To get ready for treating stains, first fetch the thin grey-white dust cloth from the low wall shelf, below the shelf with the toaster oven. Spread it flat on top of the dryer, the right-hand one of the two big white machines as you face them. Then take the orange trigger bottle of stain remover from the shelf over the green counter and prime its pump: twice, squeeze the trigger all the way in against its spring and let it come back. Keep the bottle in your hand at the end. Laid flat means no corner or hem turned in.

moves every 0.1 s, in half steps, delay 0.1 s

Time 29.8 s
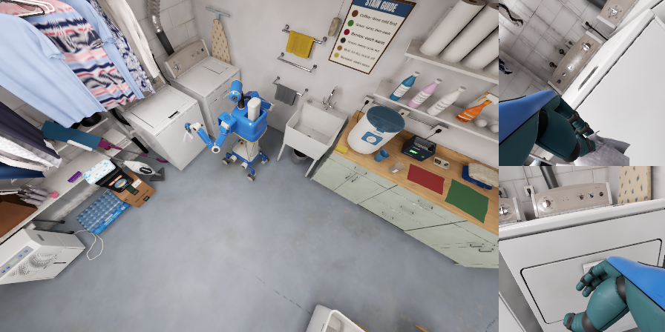C562 R457890715431564466455500590040t515519624i521574625m504574625e574875672 L334862563462592511575538446000t514469625i522455624m503454626e410895523

hold
R502492498 L502492498
R502486498e500488500 L502486498e500488500
R500476500e500478500 L502476498e502478500
R500468500e498468500 L500468500e504468501
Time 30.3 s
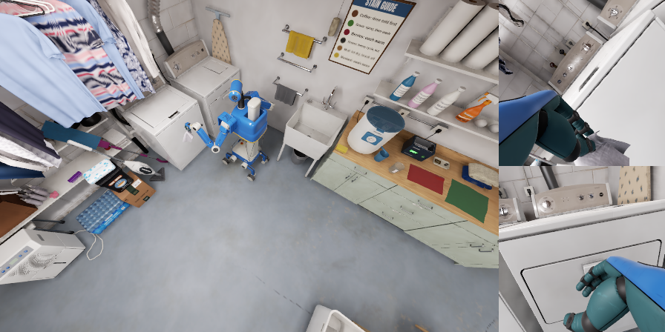C562 R457887715431564466455500590040t515519624i521574625m504574625e574873672 L334859562462592511575538446000t514469625i522455624m503454626e409892523

R502462498e500462500 L502462500e502462500
R502454498e500458500 L502454498e498458500
R502446498e500454502 L502446498e494454499
R500442500e499452504 L500442498e490450500
R500444500e499452504 L500444498e494450501
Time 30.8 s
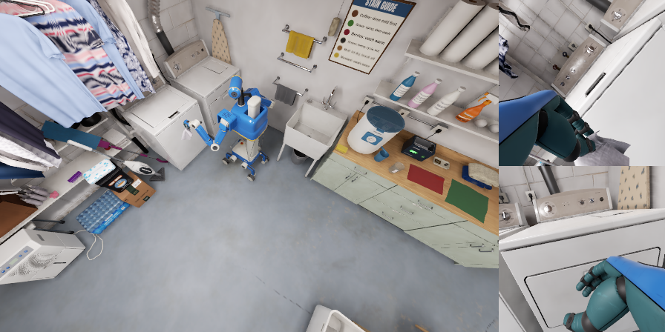C562 R457876715431564466456500590040t515519624i521574625m504574625e574862672 L334848563462592511575538446000t514469625i522455624m503454626e408882523

R500450498e500454500 L502450498e500454500
R502450498e500454500 L502450500e500454500
R502450498e500454500 L502452500e500454500
R502454498e500454500 L500454498e502456500
R500454498e500454500 L500454498e502456500
